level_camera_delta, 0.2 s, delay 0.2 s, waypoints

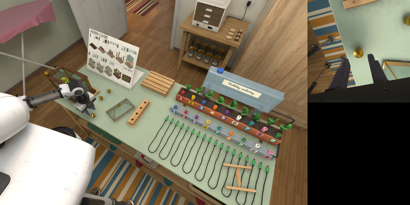R -373 845 502, 0 100 0, 50 0 87, 38. Base. Camera 916, 1 83 56, 100 -1 0

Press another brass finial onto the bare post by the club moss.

R500528500500500501500 B500500500
